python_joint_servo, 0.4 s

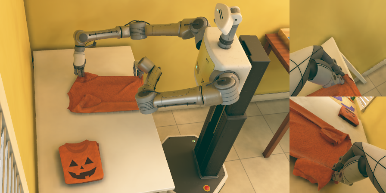R joints 55 39 -38 50 92 -79 -75, 738 -325 837, -1 -4 -100, 13 99 -4, 0, tips 17 44 135, 26 56 136, 9 54 136, -11 51 132. L joints 69 0 -95 95 36 -43 43, 377 -319 829, 1 -6 -100, -10 99 -6, 0, tips 17 -43 136, 25 -56 136, 9 -56 137, -12 -52 132. Torso joints 754. Base. Camera 754 1275 2365, -18 -66 -72, -98 14 12
right.servo_j([0.952, 0.679, -0.657, 0.874, 1.603, -1.371, -1.302])
right.gripper.move(0.000)
right.move_thumb(0.017, 0.044, 0.135)
right.move_index(0.026, 0.056, 0.136)
right.move_middle(0.009, 0.054, 0.136)
right.move_ring(-0.011, 0.051, 0.132)
left.servo_j([1.204, 0.002, -1.664, 1.651, 0.627, -0.755, 0.753])
left.gripper.move(0.000)
left.move_thumb(0.017, -0.043, 0.136)
left.move_index(0.025, -0.056, 0.136)
left.move_middle(0.009, -0.056, 0.137)
left.move_ring(-0.012, -0.052, 0.132)
torso.move(0.754)
base.move(0.000, 0.000, 0.000)

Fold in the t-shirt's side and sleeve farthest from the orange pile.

right.servo_j([0.964, 0.688, -0.699, 1.012, 1.546, -1.390, -1.173])
right.move_thumb(0.023, 0.085, 0.114)
right.move_index(0.019, 0.032, 0.124)
right.move_middle(0.005, 0.042, 0.129)
left.servo_j([1.162, 0.080, -1.644, 1.749, 0.545, -0.741, 0.766])
left.move_thumb(0.023, -0.086, 0.113)
left.move_index(0.020, -0.034, 0.125)
left.move_middle(0.006, -0.042, 0.129)
